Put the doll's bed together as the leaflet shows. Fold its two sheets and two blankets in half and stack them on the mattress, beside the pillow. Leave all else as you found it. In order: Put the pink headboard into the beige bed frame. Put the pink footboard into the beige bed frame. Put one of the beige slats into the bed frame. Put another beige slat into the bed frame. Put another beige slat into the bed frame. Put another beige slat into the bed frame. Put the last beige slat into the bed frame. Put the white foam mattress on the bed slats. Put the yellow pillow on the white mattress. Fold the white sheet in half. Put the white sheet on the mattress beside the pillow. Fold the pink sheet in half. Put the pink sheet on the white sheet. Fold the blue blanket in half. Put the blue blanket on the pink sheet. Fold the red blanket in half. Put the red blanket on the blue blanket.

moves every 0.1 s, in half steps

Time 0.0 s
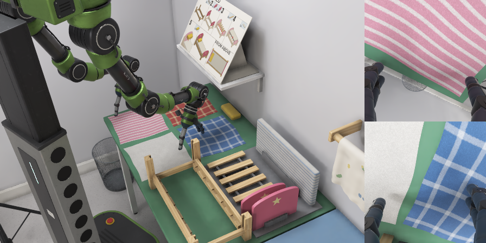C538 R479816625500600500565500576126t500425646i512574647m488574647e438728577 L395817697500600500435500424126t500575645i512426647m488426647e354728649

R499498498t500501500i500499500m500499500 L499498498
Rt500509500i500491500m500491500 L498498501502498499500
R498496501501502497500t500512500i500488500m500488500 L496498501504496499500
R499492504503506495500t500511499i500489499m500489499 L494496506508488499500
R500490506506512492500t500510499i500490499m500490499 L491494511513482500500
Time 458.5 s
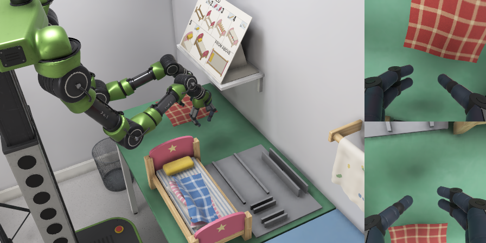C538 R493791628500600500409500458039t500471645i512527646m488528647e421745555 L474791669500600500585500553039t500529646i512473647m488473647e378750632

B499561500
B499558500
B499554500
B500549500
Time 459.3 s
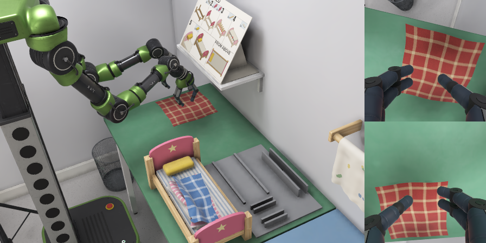C538 R475791667500600500409500458039t500471645i512527646m488528647e403745594 L456791708500600500585500553039t500529646i512473647m488473647e360750672

B500521500
B500514500
B500507500
hold
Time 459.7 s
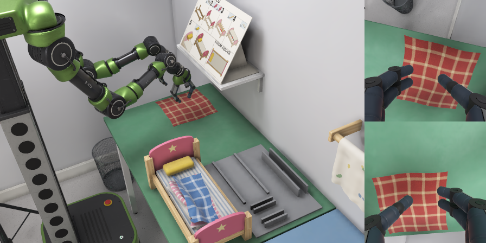C538 R472791673500600500409500458039t500471645i512527646m488528647e400745600 L453791714500600500585500553039t500529646i512473647m488473647e358750678

hold
hold
hold
hold
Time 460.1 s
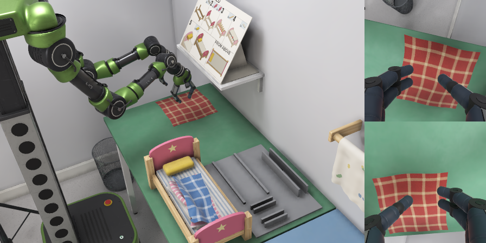C538 R473791673500600500409500458039t500471645i512527646m488528647e400745600 L454791714500600500585500553039t500529646i512473647m488473647e358750678

R498502501 L498502501
R500506500 L501506502
R503514501 L503514503
R504522505 L504522505500502500500
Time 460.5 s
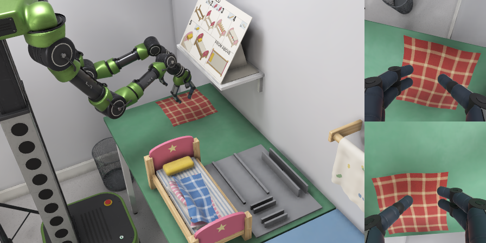C538 R473792673500600500409500458039t500471645i512527646m488528647e400745600 L454792714500600500585500553039t500529646i512473647m488473647e358750678

R507530508 L504530507
R508536510 L506536511
R508538510 L508538510500502500500
R508538510500500500500 L508538510
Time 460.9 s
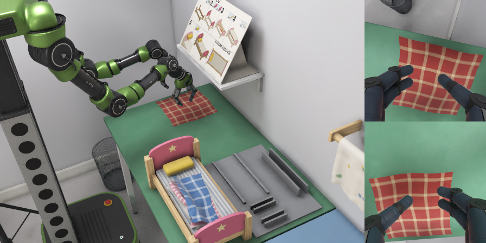C538 R474797675500600500409500458039t500471645i512527646m488528647e401744602 L455797716500600500585500552039t500529646i512473647m488473647e359750679

R508538510 L508538510500502500500
R508538510 L508538510498502501500
R508538510500500500500 L508538512498504501500
R508538512 L510538511
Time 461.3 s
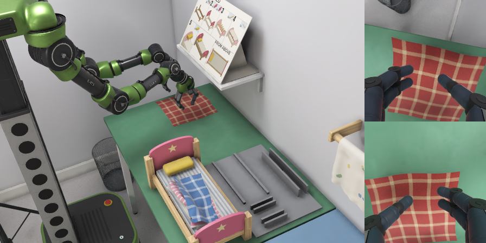C538 R476805677499600500409499458039t500471645i512527646m488528647e403742604 L457805718499600499586502551039t500529646i512473647m488473647e361749680

R510538511498500501500 L510538511
R509538510 L511538509500502500500
R510536511 L513538508
R509538510501500502500 L513538508500504500500
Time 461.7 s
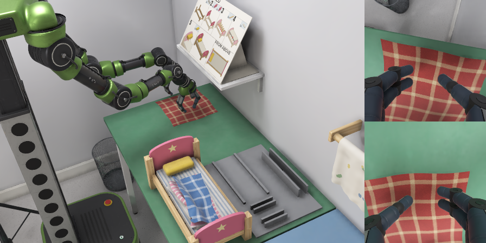C538 R477812679499600498409498458039t500471645i512527646m488528647e406739608 L459812720498600499587502550039t500529646i512473647m488473647e364747681

R509536508 L511538507
R508536504 L508536506
R506532504 L506530504
R503526503 L503526501
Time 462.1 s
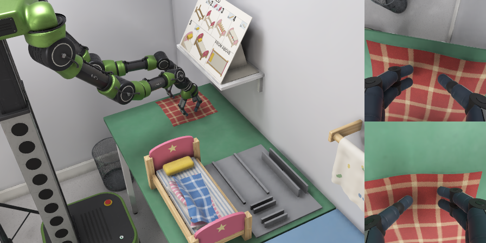C538 R479818680498600499409497458039t500471645i512527646m488528647e410735612 L461818721498600499587502548039t500529646i512473647m488473647e367746683

R501522502 L502522499
R500516500 L502518499
R499510498 L502512499
R499506496
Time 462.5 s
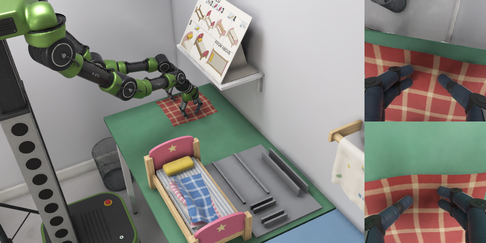C538 R480822681498600499409498458039t500471645i512527646m488528647e412732614 L461822722498600499587502549039t500529646i512473647m488473647e368745683

R499502498
L497500499
hold
hold
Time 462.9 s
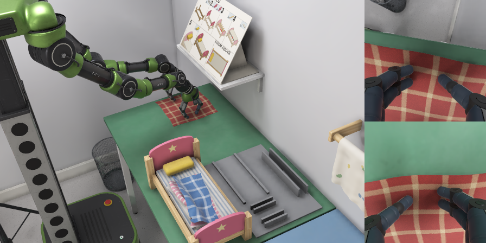C538 R480822681498600499409498458039t500471645i512527646m488528647e412732614 L461822722498600499587502549039t500529646i512473647m488473647e368745684

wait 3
R497496497
R496496495 L499496496
hold
hold
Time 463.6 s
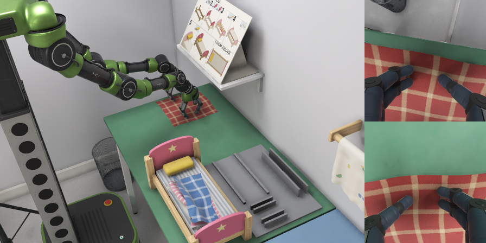C538 R480822681498600499409498458039t500471645i512527646m488528647e412732614 L461822722498600499587502549039t500529646i512473647m488473647e368745683

hold
hold
R499502498 L497502499
R499508498 L497508499
R499510496 L497510499
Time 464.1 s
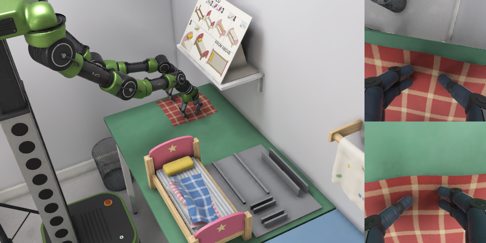C538 R480823681498600499409498458039t500471645i512527646m488528647e412732614 L461823722498600499587502549039t500529646i512473647m488473647e368745683

R497510497 L499510498
R497510497m500499499 L497510499
L497508499
R497508497
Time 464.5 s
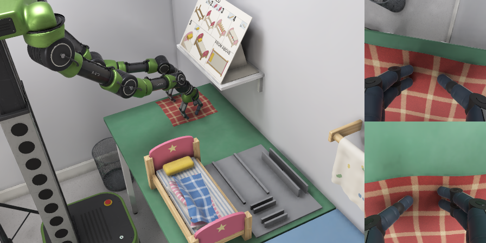C538 R480823681498600499409498458039t500472645i512528646m488529646e413730615 L461823722499600499587501549038t500528645i512473647m488473647e369744684

R497506497 L497506499
Rt500499501m500498500
hold
Ri500499501 L497506497
Rm500498500
Rt500498501 Lt500502501
Rm500499500
Rt500498501m500501500
Ri500498500
Rt500504500i500494500m500495500 Lt500496500i500505500m500505500
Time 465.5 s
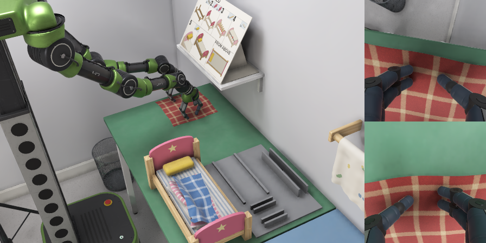C538 R480823681498600499409498458038t500472645i512528647m488527646e413730615 L461823722499600499587501549038t500528645i512472647m488473647e369744684

Rt500505500m500495500
Rt500505500i500498500 Lt500495500i500505500m500505500
Rt500506500i500498499m500495500 Li500505500m500505500
Ri500498499 Lt500501500i500505500m500505500
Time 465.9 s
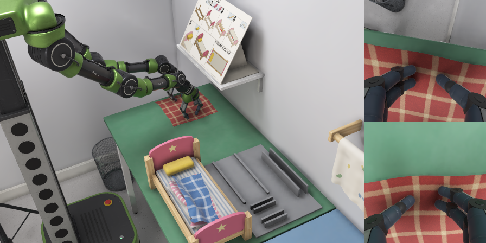C538 R480823681499600499409498458033t500475646i512529647m488522646e413730615 L462823722499600499587501549031t500526645i512477647m488479647e369744684

Rt500506499m500495500 Lt500501500i500505500m500505500
Rt500506499m500495500 Li500506500m500505500
Rm500495500 Lm500505500
Rm500495500 Li500506500m500505500
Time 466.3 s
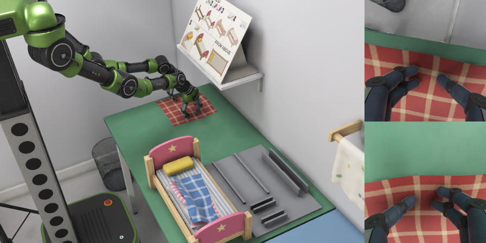C538 R480823681499600500409499458027t500478646i512527646m488516647e413730615 L462823722499600499587501549028t500528645i512480647m488485647e369744684

Rt500505500m500495500 Li500501499m500505500
R494506494t500505500m500495500 Lm500505500
Rt500505500m500495500 Lm500505500
Rt500506499m500494499 Lm500505500
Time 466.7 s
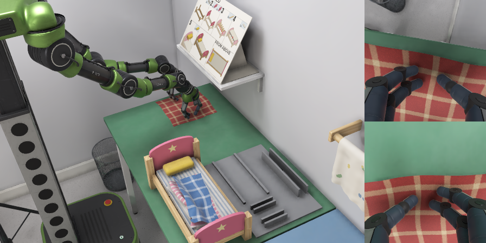C538 R480823681499600500409499458022t500480646i512527646m488512647e413730615 L462823722499600499587501549024t500527645i512481646m488490647e369744684

Rt500506499m500494499 Lm500505500
Rt500506499m500495500 Lm500501499
Rt500506499i500501500m500496500 Lt500491497i500506498m500508496
Rt500505500m500496500 Lt500481494i500513496m500514494
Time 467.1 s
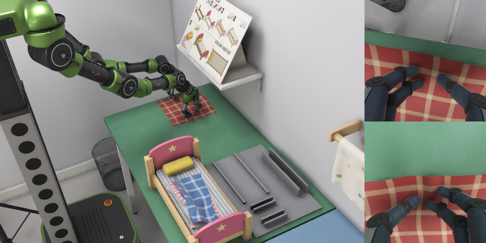C538 R480823681499600500409499458016t500483646i512527646m488507647e413730615 L462823722499600499587501549022t500527645i512482646m488493646e369744684

Rt500505500m500495500 Lt500476491i500517494m500516492
Rt500505500m500499500 Lt500482493i500514495m500513494
Rt500507499 Lt500489496i500510497m500510496
Rt500507499 Lt500491497
